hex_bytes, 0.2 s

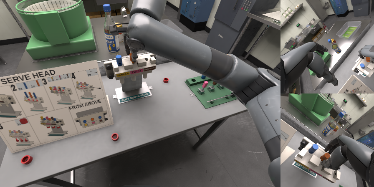R -32 291 448, -1 100 3, -32 -4 95, 34, tips 16 22 123, 26 72 125, 6 72 125, -13 40 65. L -194 68 449, 0 100 0, 0 0 -100, 96, tips 17 13 122, 29 -106 123, 6 -107 125, -18 -107 121. Base. Head 0 50. Camera 552, 0 76 65, 100 0 0

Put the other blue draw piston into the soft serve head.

8037FD7F3800800800A7F800800800800800800800800800800800800800800800800800800000800800800800800800800800800800800800800800800800800
